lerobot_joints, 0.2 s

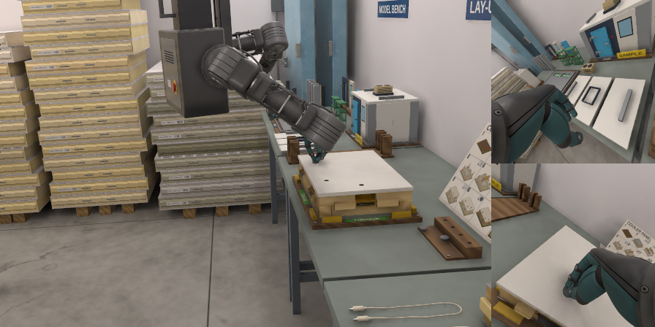R joints 50 36 -85 126 16 -100 100, 402 -77 129, 1 2 -100, 96 -28 0, 0, tips 14 40 123, 23 49 124, 6 51 124, -10 42 60. L joints 103 -22 125 114 -45 -40 -79, 477 502 174, 1 0 -100, -77 -64 -1, 30, tips 15 -24 124, 21 -69 125, 4 -69 125, -13 -69 122. Torso joints 449. Base. Camera -388 -1622 657, 30 91 -30, 94 -33 -6
{"right_j1.pos": 49.7, "right_j2.pos": 36.1, "right_j3.pos": -84.9, "right_j4.pos": 126.0, "right_j5.pos": 15.9, "right_j6.pos": -99.9, "right_j7.pos": 99.7, "right_grip.pos": 0, "right_thumb_x.pos": 14.2, "right_thumb_y.pos": 39.8, "right_thumb_z.pos": 123.0, "right_index_x.pos": 22.7, "right_index_y.pos": 49.3, "right_index_z.pos": 124.1, "right_middle_x.pos": 6.0, "right_middle_y.pos": 51.2, "right_middle_z.pos": 123.9, "right_ring_x.pos": -9.8, "right_ring_y.pos": 41.5, "right_ring_z.pos": 60.0, "left_j1.pos": 103.0, "left_j2.pos": -22.1, "left_j3.pos": 124.8, "left_j4.pos": 114.0, "left_j5.pos": -45.0, "left_j6.pos": -40.5, "left_j7.pos": -78.6, "left_grip.pos": 32, "left_thumb_x.pos": 14.6, "left_thumb_y.pos": -23.8, "left_thumb_z.pos": 124.3, "left_index_x.pos": 20.9, "left_index_y.pos": -69.4, "left_index_z.pos": 125.1, "left_middle_x.pos": 3.6, "left_middle_y.pos": -69.0, "left_middle_z.pos": 125.1, "left_ring_x.pos": -12.8, "left_ring_y.pos": -69.4, "left_ring_z.pos": 121.6, "t1.pos": 449.0, "forward.pos": 0.0, "left.pos": 0.0, "turn_left.pos": 0.0}

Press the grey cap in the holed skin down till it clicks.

{"right_j1.pos": 49.4, "right_j2.pos": 36.1, "right_j3.pos": -85.4, "right_j4.pos": 125.7, "right_j5.pos": 15.5, "right_j6.pos": -100.1, "right_j7.pos": 99.7, "right_grip.pos": 0, "right_thumb_x.pos": 15.6, "right_thumb_y.pos": 43.4, "right_thumb_z.pos": 122.2, "right_index_x.pos": 23.1, "right_index_y.pos": 50.7, "right_index_z.pos": 124.3, "right_middle_x.pos": 6.1, "right_middle_y.pos": 52.6, "right_middle_z.pos": 124.5, "right_ring_x.pos": -9.8, "right_ring_y.pos": 41.5, "right_ring_z.pos": 59.9, "left_j1.pos": 103.2, "left_j2.pos": -22.1, "left_j3.pos": 124.7, "left_j4.pos": 114.2, "left_j5.pos": -45.2, "left_j6.pos": -40.5, "left_j7.pos": -78.5, "left_grip.pos": 32, "left_thumb_x.pos": 14.8, "left_thumb_y.pos": -23.5, "left_thumb_z.pos": 124.3, "left_index_x.pos": 20.9, "left_index_y.pos": -70.2, "left_index_z.pos": 124.7, "left_middle_x.pos": 3.6, "left_middle_y.pos": -68.9, "left_middle_z.pos": 125.1, "left_ring_x.pos": -12.4, "left_ring_y.pos": -69.7, "left_ring_z.pos": 121.8, "t1.pos": 447.7, "forward.pos": 0.1, "left.pos": 0.0, "turn_left.pos": 0.0}
